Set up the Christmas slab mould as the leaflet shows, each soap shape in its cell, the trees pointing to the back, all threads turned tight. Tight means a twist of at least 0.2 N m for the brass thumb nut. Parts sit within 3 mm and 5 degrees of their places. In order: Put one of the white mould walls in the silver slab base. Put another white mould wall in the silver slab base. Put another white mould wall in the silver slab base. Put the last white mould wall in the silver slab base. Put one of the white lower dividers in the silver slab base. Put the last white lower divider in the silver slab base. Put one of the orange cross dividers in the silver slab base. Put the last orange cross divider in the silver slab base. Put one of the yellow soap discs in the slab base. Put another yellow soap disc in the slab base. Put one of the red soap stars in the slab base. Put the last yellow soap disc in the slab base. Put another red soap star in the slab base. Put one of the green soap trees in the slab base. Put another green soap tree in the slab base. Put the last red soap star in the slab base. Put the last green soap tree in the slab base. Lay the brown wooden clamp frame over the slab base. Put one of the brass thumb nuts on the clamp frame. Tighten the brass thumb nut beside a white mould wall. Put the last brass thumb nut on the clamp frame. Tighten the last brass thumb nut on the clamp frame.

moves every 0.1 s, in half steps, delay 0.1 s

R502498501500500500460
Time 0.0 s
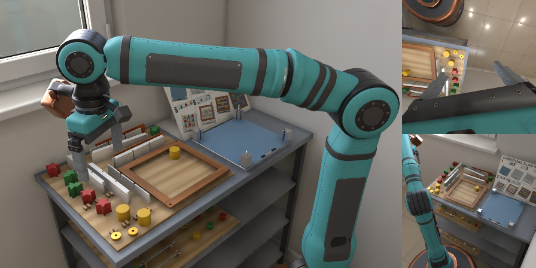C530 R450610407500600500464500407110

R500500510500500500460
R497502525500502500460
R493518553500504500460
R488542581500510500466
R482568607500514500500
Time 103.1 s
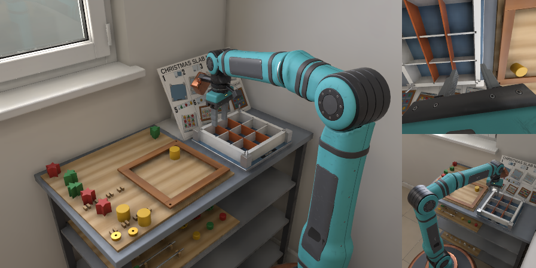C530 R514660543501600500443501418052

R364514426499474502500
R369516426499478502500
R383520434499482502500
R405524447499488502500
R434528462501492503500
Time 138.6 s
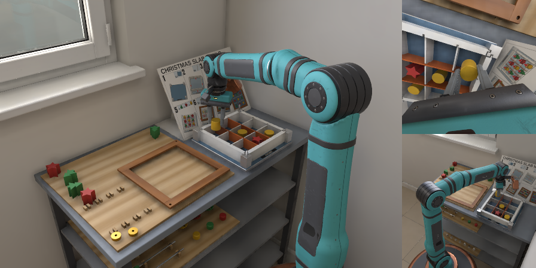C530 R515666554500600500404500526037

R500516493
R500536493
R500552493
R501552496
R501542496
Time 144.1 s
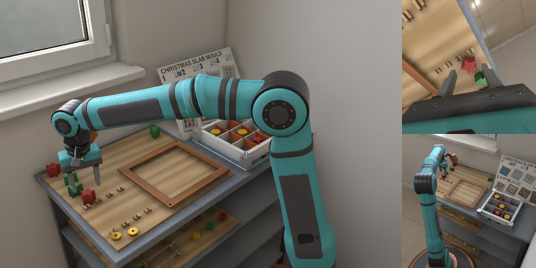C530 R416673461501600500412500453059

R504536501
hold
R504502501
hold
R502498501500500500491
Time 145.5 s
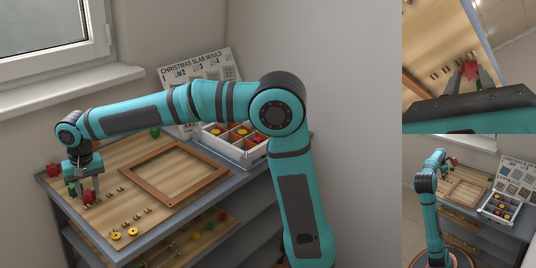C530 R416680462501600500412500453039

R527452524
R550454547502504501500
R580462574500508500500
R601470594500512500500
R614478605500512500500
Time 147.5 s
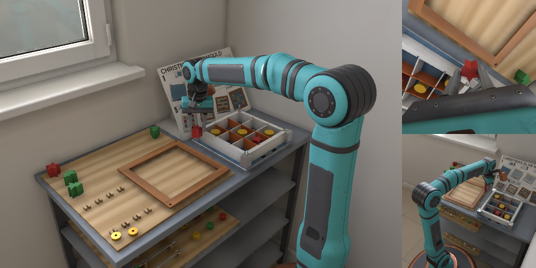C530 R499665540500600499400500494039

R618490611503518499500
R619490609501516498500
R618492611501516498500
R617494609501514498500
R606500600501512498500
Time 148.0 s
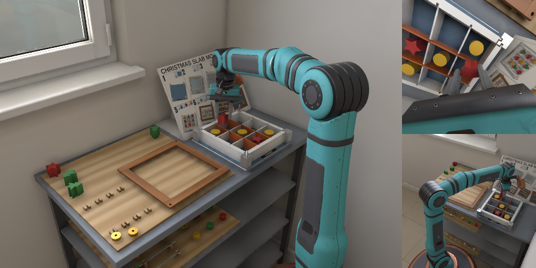C530 R524664564499600499400499507039

R595504585501508498500
R569510562501506498500
R547514542
R524510521501502498500
hold
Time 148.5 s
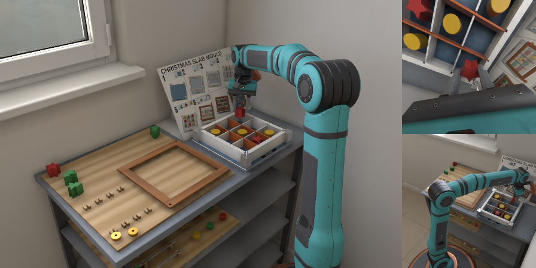C530 R540666579500600499401500513038

hold
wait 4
R499498497
R499498494
hold
R501496496
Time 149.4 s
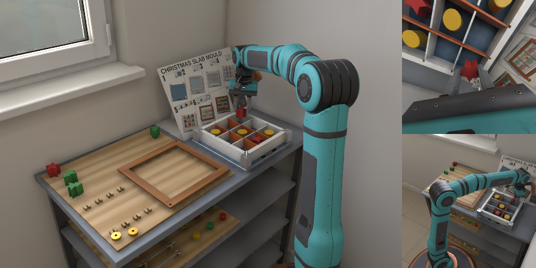C530 R541666580500600499401500513038

hold
hold
R501516498
R503536499
R503552499
R503552499500502500500
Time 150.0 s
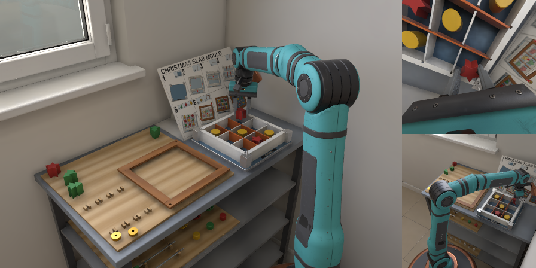C530 R541669580500600499401500513038

R501542498
R501530498500500500510
R499518497500500500504
hold
hold
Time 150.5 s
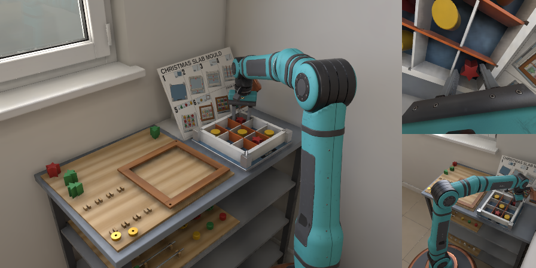C530 R541678580500600499401500513045

hold
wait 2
R501476498
R501456498
R501436498
R497432493
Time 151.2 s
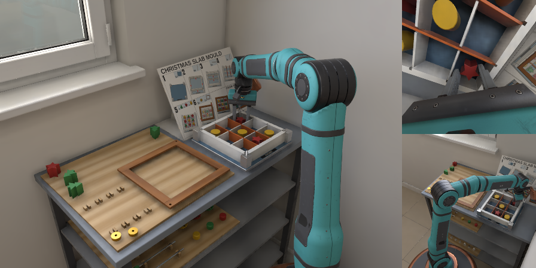C530 R541676580500600499401500514042

R479442478
R453456458502500501518
R420472433
R396480414
R379488400
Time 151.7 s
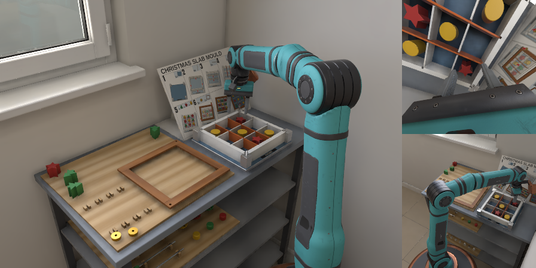C530 R535665575500600500401500514061

R373492395
R371496394
R371498394
R371498394
R371500392499498502500
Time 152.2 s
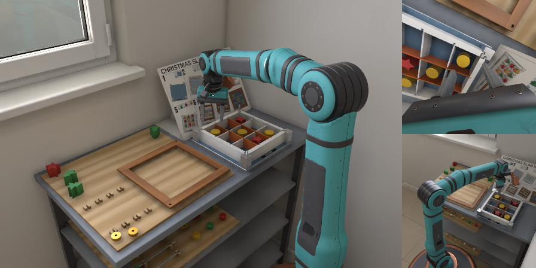C530 R508664554501600500401500514060

R371498392499492502500
R371498392499486502500
R371496394499480502500
R370498393499478502500
R370498393499474502500
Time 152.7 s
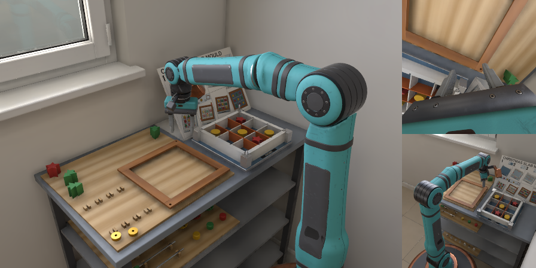C530 R481664531501600500400501507060

R370498393499472502500
R370498393499470502500
R370498393499468502500
R370500393499468502500
R371500394499468502500
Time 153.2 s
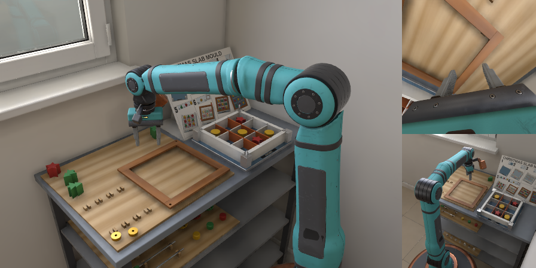C530 R453664509501600501401501487060

R370500393499470502500
R370498393499470502500
R370502393499472502500
R372504397499474502500
R383508405499480502500
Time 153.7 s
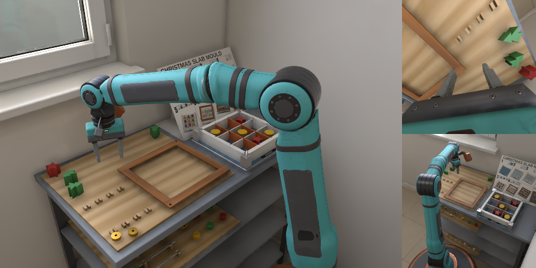C530 R425664487501600501406501465060

R397510417499484502500
R424514438499490502500
R448516459499494502500
R475514480
hold
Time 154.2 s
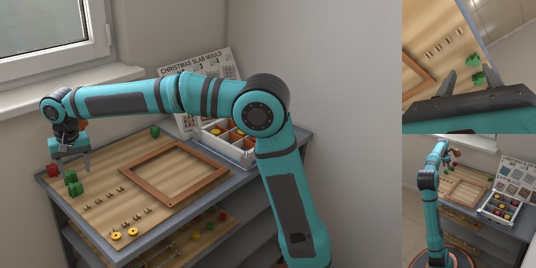C530 R405667470500600501411501455060

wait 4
R502498501
hold
R503498502
hold
hold
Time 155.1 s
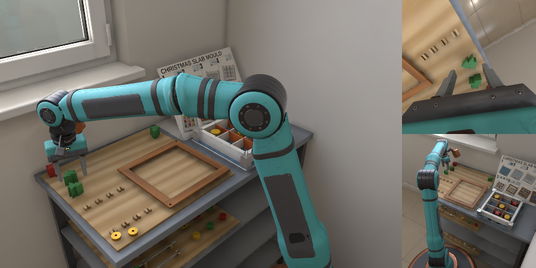C530 R403668469500600500411500455060

hold
hold
R500524500500498500500
R500550500
R500568500
R500560500
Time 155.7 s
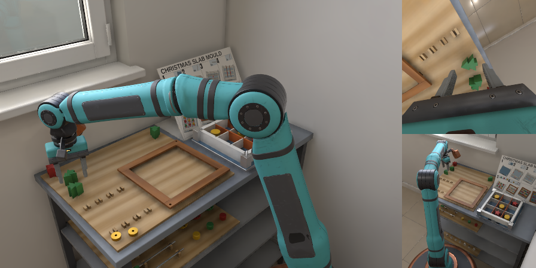C530 R403671470500600500411500454060

R503534499
R503514499
hold
R503498499500500500476
hold
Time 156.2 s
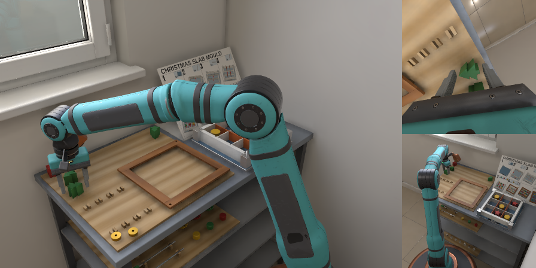C530 R403680469500600500411500454060

hold
hold
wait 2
R503480502500500500490
R510466507500498500500
R533454525500492500500
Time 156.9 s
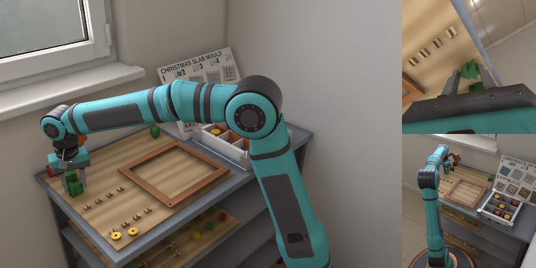C530 R403679470500600500411500454044

R560456546500484500500
R590462570500474500500
R611470586500464500500
R622478594500456500500
R627482597500452500500
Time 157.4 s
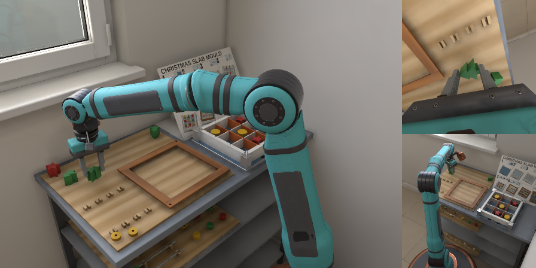C530 R419671482500600500420500440044

R627486597500448500500
R627488597501444498500
R627488597501440498500
R626488596503436499500
R626488596502434501500
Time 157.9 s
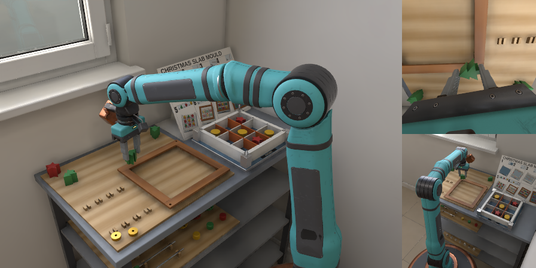C530 R446668503500600500451500413044

R627488597502434501500
R627488597501434498500
R627488597501434498500
R626488596501434498500
R626488596501434498500
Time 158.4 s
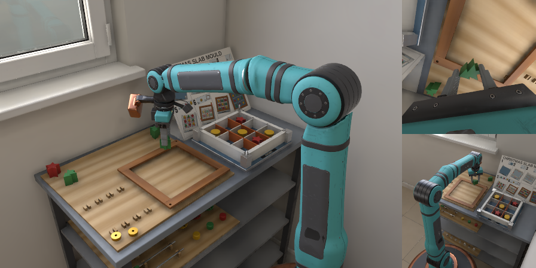C530 R472666524499600500498500400044

R626488596501436498500
R627488597501438498500
R627488597501442498500
R627490597501444498500
R626490596501450498500
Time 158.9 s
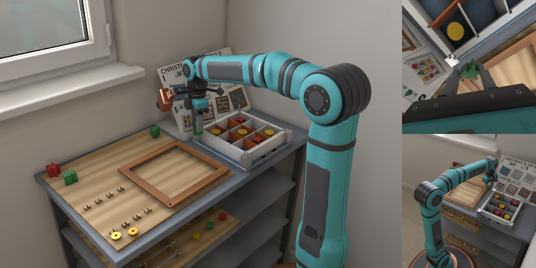C530 R499664544499600499543500410044

R623494597501454498500
R612496587501462498500
R599502575501470498500
R572508554501480498500
R547512537
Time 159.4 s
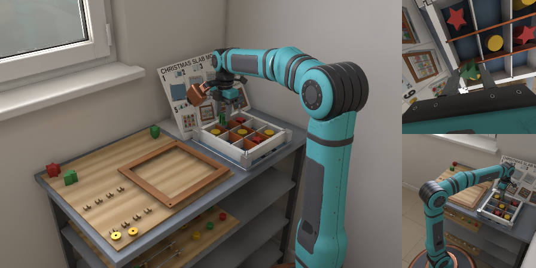C530 R523664563499600499568500427044

R524510519
R510504507503498499500
hold
hold
hold
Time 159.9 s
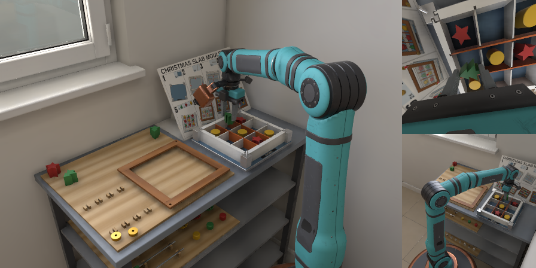C530 R527666567500600500571500429044

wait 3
R501496496
hold
hold
R502516497
R502536497
R502554497
